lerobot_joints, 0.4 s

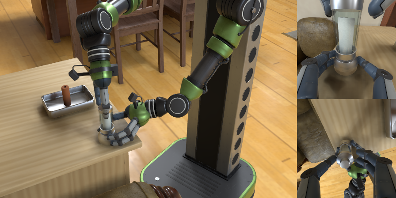R joints -20 13 80 23 -61 141, 560 -4 121, -1 -1 -100, -60 -80 1, 47, tips 0 -33 146, 12 31 146, -12 32 147. L joints -19 10 32 127 -47 -52, 558 -1 21, 94 -24 -23, -27 -96 -7, 47, tips 0 32 145, 12 -30 146, -12 -35 145. Torso joints 828. Base. Camera 1147 661 751, -63 -53 -57, -64 77 -1
{"right_j1.pos": -20.3, "right_j2.pos": 13.1, "right_j3.pos": 80.1, "right_j4.pos": 23.5, "right_j5.pos": -60.6, "right_j6.pos": 141.3, "right_grip.pos": 37, "right_thumb_x.pos": 0.0, "right_thumb_y.pos": -32.7, "right_thumb_z.pos": 145.5, "right_index_x.pos": 11.5, "right_index_y.pos": 31.3, "right_index_z.pos": 146.5, "right_middle_x.pos": -11.5, "right_middle_y.pos": 31.5, "right_middle_z.pos": 146.6, "left_j1.pos": -19.2, "left_j2.pos": 10.1, "left_j3.pos": 31.5, "left_j4.pos": 127.4, "left_j5.pos": -46.8, "left_j6.pos": -51.8, "left_grip.pos": 38, "left_thumb_x.pos": 0.0, "left_thumb_y.pos": 32.4, "left_thumb_z.pos": 145.1, "left_index_x.pos": 11.5, "left_index_y.pos": -29.5, "left_index_z.pos": 146.2, "left_middle_x.pos": -11.5, "left_middle_y.pos": -34.6, "left_middle_z.pos": 145.1, "t1.pos": 828.5, "forward.pos": 0.0, "left.pos": 0.0, "turn_left.pos": 0.0}

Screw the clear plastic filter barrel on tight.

{"right_j1.pos": -16.8, "right_j2.pos": 23.5, "right_j3.pos": 65.1, "right_j4.pos": 40.0, "right_j5.pos": -90.9, "right_j6.pos": 86.5, "right_grip.pos": 37, "right_thumb_x.pos": 0.0, "right_thumb_y.pos": -32.4, "right_thumb_z.pos": 145.5, "right_index_x.pos": 11.5, "right_index_y.pos": 30.8, "right_index_z.pos": 146.4, "right_middle_x.pos": -11.5, "right_middle_y.pos": 31.3, "right_middle_z.pos": 146.6, "left_j1.pos": -19.2, "left_j2.pos": 10.1, "left_j3.pos": 31.5, "left_j4.pos": 127.4, "left_j5.pos": -46.9, "left_j6.pos": -51.9, "left_grip.pos": 26, "left_thumb_x.pos": 0.0, "left_thumb_y.pos": -0.8, "left_thumb_z.pos": 133.6, "left_index_x.pos": 11.5, "left_index_y.pos": -2.3, "left_index_z.pos": 136.8, "left_middle_x.pos": -11.5, "left_middle_y.pos": -5.9, "left_middle_z.pos": 136.7, "t1.pos": 828.4, "forward.pos": 0.0, "left.pos": 0.0, "turn_left.pos": 0.0}
